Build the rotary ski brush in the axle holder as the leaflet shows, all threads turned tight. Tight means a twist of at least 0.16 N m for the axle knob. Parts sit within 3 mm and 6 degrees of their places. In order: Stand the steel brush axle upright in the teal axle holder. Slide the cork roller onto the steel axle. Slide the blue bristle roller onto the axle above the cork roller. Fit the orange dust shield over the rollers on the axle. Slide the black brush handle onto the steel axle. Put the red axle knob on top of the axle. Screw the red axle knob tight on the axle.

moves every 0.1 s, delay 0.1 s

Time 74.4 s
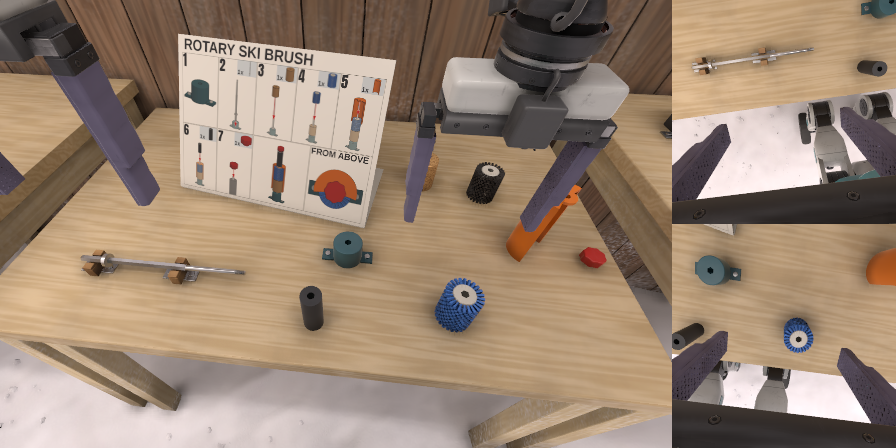C548 R539577314500600500599500488128e603512274 L438557305500600500599500489128e383490254

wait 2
L498500500500498500500
L496500501500496500500
L494500502501493500500
L491500502501490500500
L489499502501488499500
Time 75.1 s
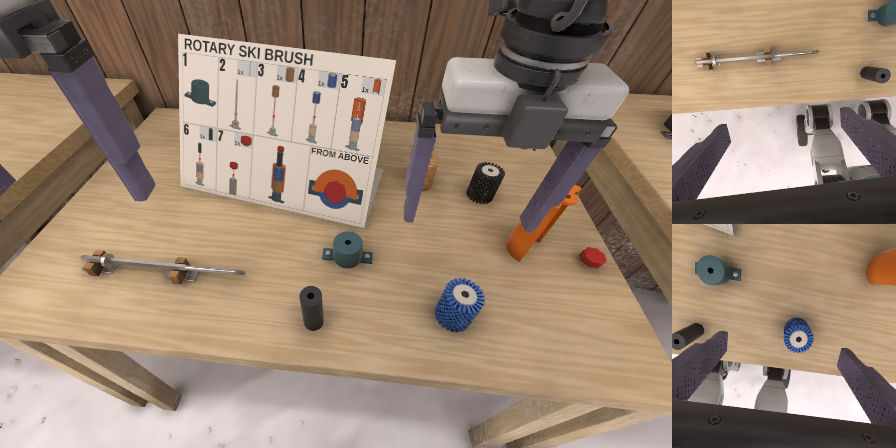C548 R539577314500600500599500488128e603512274 L436557306500600501600500497128e383491253

L487500502501485499500
L484500502501482499500
L482501502501480499500
L481501503502478498500
L480502502501476498500
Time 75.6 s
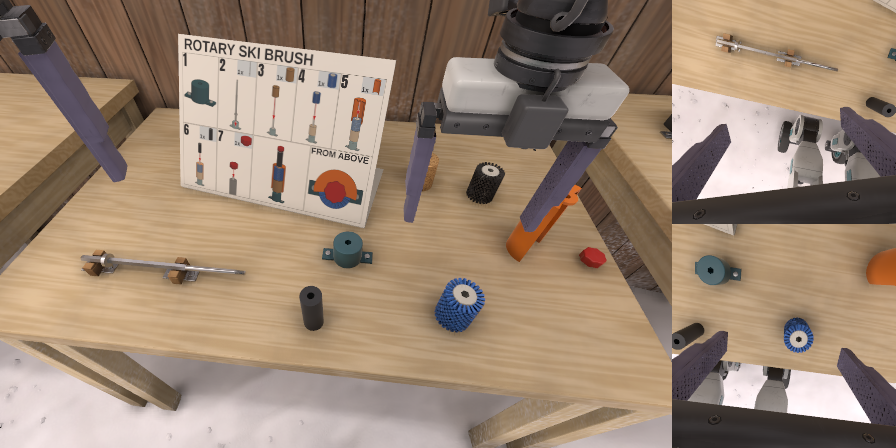C548 R539577314500600500599500488128e603512274 L428557307502600503595497530128e378494248

L479504501500474498500
L478505501500471497500e491509486
L478506500500470496500
L478508499500469496500
L478511499499467496500
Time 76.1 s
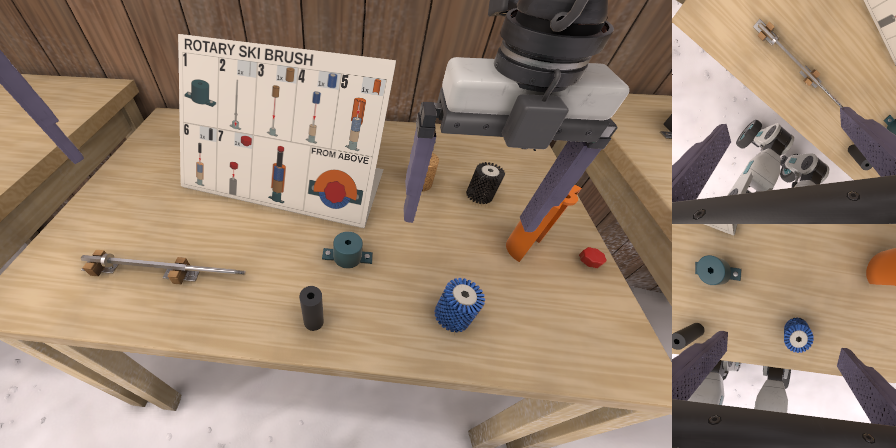C548 R539577314500600500599500488128e603512274 L416560307506600506566491575128e372500241

L480512498498466496500e490518490
L482514498497466495500e490520492
L484517498496466494500e490521493
L486518498495465494500e491522495
L489520499494465494500e491525497
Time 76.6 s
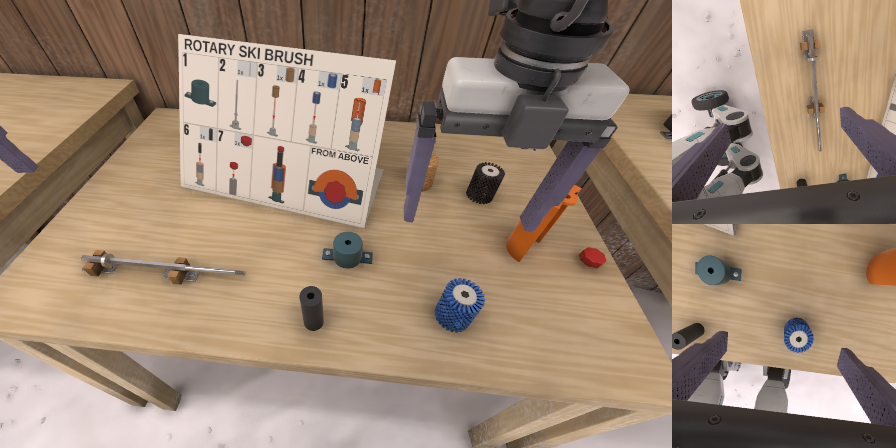C548 R539577314500600500599500488128e603512274 L406568307513599507505493600128e366511235

L493522499493465494500e492525499
L496523500492465495500e493524501
L499524501492466495500e495525505
L503524502491467496500e495526506
L506523502490468496500e497524511
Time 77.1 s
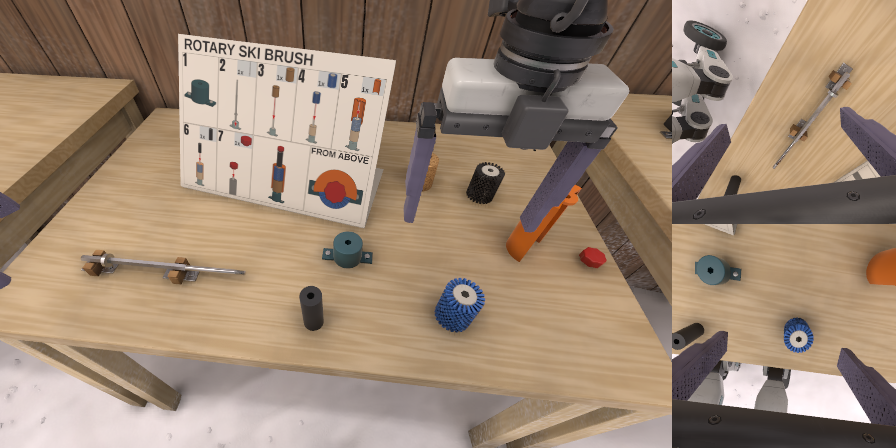C548 R539577314500600500599500488128e603512274 L403580307521598504442509581128e362525235

L509523503489468497500e498523514
L511523504489469499500e499521515
L513522505490470500500e501519518
L515520506490471501500e502519517
Re500499499 L516518506490472502500e503515520
